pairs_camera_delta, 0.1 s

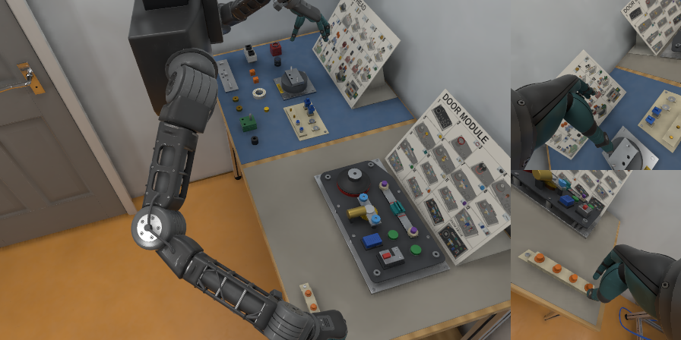R 174 403 1016, 8 63 77, 96 -26 11, 13, tips 15 27 125, 16 66 126, 6 44 74, -10 40 66. L 191 -471 1466, 8 64 76, -99 -2 13, 96, tips 15 12 123, 21 -106 124, 4 -106 125, -13 -107 122. Base. Camera 1097, -8 -63 -77

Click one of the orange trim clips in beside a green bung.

R: position x=+1 y=+6 z=+9 rotation rx=-0.5 ry=+0.0 rz=+0.1 grip=-9 thumb thumb_x=+0 thumb_y=+7 thumb_z=+0 index index_x=+0 index_y=-6 index_z=+0 middle middle_x=+0 middle_y=+0 middle_z=+0 ring ring_x=+0 ring_y=+0 ring_z=+0 | base forward=+0 left=+0 turn_left=+0.0
